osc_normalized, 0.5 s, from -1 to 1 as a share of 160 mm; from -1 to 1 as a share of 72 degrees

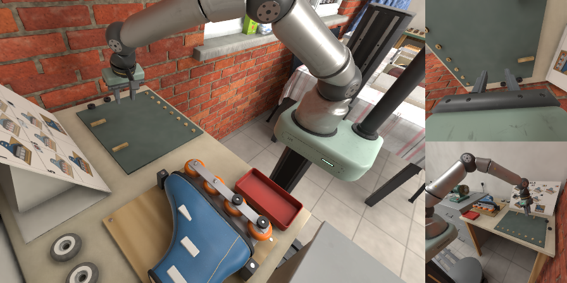R 488 -498 103, -4 -28 -96, 99 -13 0, 39. Base. Camera 761 102 526, -59 -43 -69, -69 71 14

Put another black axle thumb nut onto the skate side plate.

[0.010, -0.711, -0.160, -0.048, 0.002, 0.161, 0.30, 0.000, 0.000, 0.000]
